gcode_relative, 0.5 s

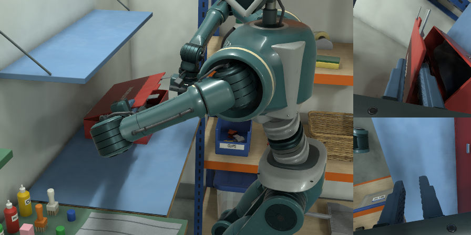R 341 -160 103, 13 3 -99, 97 22 13, 21. L 476 -47 141, 22 -98 -1, -32 -7 -94, 18. Base. Camera -254 1274 799, 36 -83 -42, -92 -40 0

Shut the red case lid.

T2 G91 G1 X-12.1 Y-1.6 Z-25.3 A3.5 B-7.6 C-0.8 S17.7
